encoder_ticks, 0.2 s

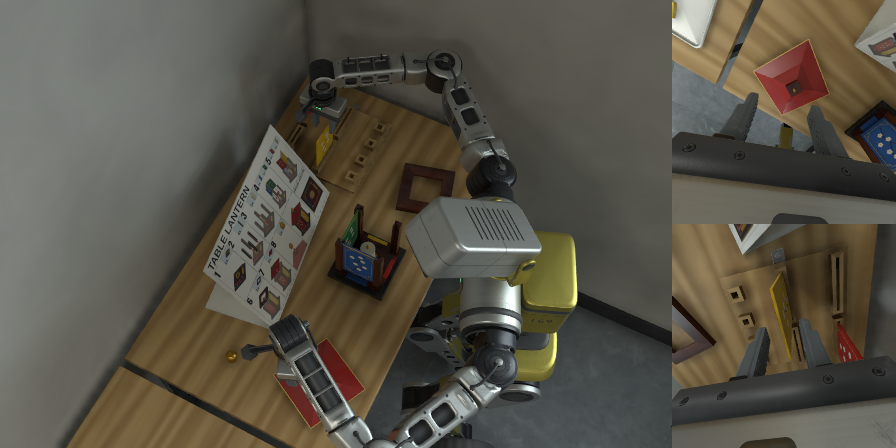R joints 106 69 -106 81 96 -90 -57, 456 -455 162, 0 0 -100, 93 -36 -1, 36. L joints 98 47 -81 98 -82 104 -128, 450 220 238, 0 0 -100, 0 -100 0, 60. Torso joints 377. Base. Camera 297 698 1856, 5 -45 -89, -100 -10 -1
3252,2834,845,2973,3139,1022,1397,36,3161,2588,1131,3167,1111,3233,595,60,377,0,0,2048

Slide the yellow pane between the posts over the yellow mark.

3243,2836,844,2979,3135,1035,1402,36,3161,2588,1131,3167,1111,3233,595,60,377,0,0,2048
